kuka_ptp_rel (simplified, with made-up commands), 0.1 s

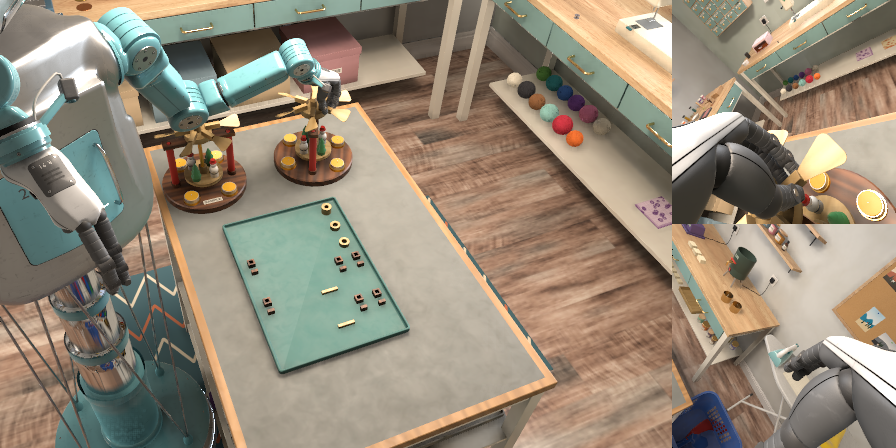R joints 112 29 -68 102 78 -109 73, 440 -115 615, 0 0 -100, 100 -8 0, 96, tips 15 -12 123, 21 106 124, 4 106 125. L joints -16 24 68 98 5 -81 39, 103 730 201, 4 2 -100, 13 -99 -2, 8, tips 15 -35 124, 24 -58 125, 6 -57 125. Torso joints 558. Base. Camera 966 -324 1208, -42 54 -73, 76 65 4

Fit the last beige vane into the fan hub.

L: PTP_REL {A1 0.17, A2 0.49, A3 -0.51, A4 -0.40, A5 -0.43, A6 -0.62, A7 0.05}
L: GRIP(0.0)
